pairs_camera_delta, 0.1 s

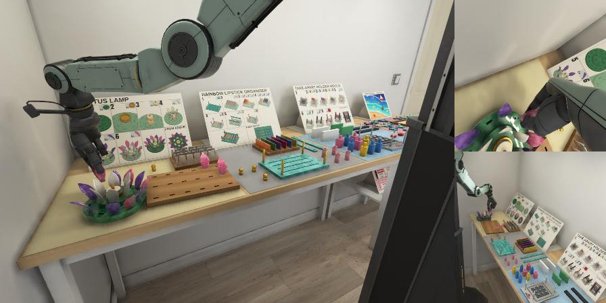R -386 51 634, 41 90 14, -61 16 77, 0, tips 19 46 148, 23 65 151, 8 54 76, -14 51 67. Base. Camera 357, -2 -93 -36

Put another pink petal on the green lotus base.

position x=-5 y=+19 z=+4 rotation rx=+0.4 ry=-2.2 rz=+0.1 thumb thumb_x=+1 thumb_y=+11 thumb_z=-3 index index_x=+2 index_y=-11 index_z=-4 middle middle_x=+0 middle_y=+0 middle_z=+0 ring ring_x=+0 ring_y=+0 ring_z=+0 | base forward=+0 left=+0 turn_left=+0.0
